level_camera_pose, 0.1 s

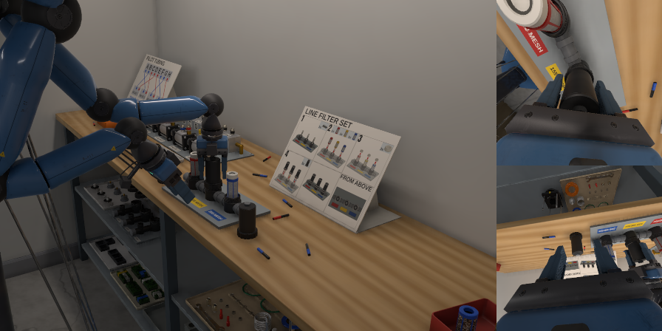R -167 545 1243, 46 82 33, -58 0 81, 53. L -109 617 1555, 0 100 0, 100 0 2, 60. Base. Camera 711, 0 35 94, 100 0 0
R458636561546582533442500581053 L473654639500600500600500502060 B500500500

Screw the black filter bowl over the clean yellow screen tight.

L473654639500600500586500551060
